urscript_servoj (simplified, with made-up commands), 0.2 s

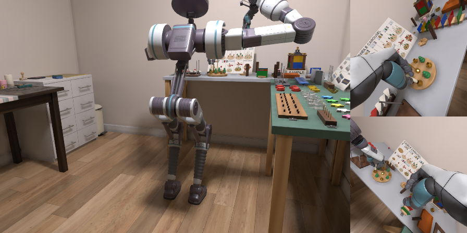R joints 148 85 -67 130 102 -90 32, 500 -345 1148, 0 0 -100, 96 30 0, 30, tips 21 33 153, 34 83 155, 9 83 154. L joints 114 34 -70 130 53 -87 50, 625 -50 920, 14 6 -99, -80 60 -8, 1, tips 22 -46 153, 34 -66 155, 9 -68 154. Torso joints 277. Base. Camera -1533 -490 1032, 91 33 -26, 33 -94 -2
right: servoj([2.5879, 1.4863, -1.1687, 2.2741, 1.7873, -1.5786, 0.5572])
right: rq_move(191)
right: set_thumb([0.021, 0.033, 0.153])
right: set_index([0.034, 0.083, 0.155])
right: set_middle([0.009, 0.083, 0.154])
left: servoj([1.9870, 0.5862, -1.2169, 2.2611, 0.9194, -1.5250, 0.8723])
left: rq_move(253)
left: set_thumb([0.022, -0.046, 0.153])
left: set_index([0.034, -0.066, 0.155])
left: set_middle([0.009, -0.068, 0.154])
set_torso([0.277])
set_base([0.000, 0.000, 0.0000])

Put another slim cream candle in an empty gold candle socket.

right: set_thumb([0.021, 0.032, 0.154])
left: servoj([1.9832, 0.5887, -1.2183, 2.2608, 0.9158, -1.5215, 0.8706])
left: rq_move(255)
left: set_thumb([0.022, -0.053, 0.151])
left: set_index([0.033, -0.062, 0.153])
left: set_middle([0.009, -0.065, 0.153])
set_base([0.000, 0.000, -0.0002])
